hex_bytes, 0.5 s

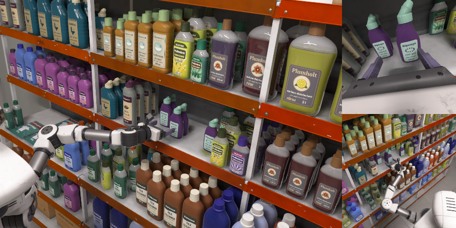R -3 702 1323, 61 15 78, 78 2 -62, 95. Base. Camera 1829, 2 43 90, 100 -4 0

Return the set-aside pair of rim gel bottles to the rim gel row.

8099607F18198077FB238800800800
